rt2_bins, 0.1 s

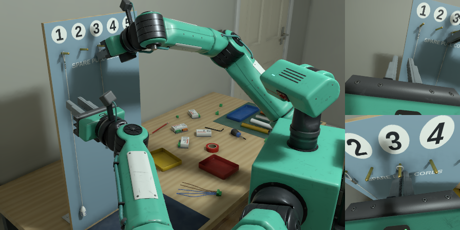R 619 102 1354, 88 -18 -44, -20 -98 1, 6. L 560 297 1281, 94 -28 18, -28 -96 0, 22. Base. Camera -20 916 1608, 41 -82 -40, -89 -45 0

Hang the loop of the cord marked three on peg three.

0 128 128 127 128 128 128 241 128 128 128 128 128 128 205 128 128 128
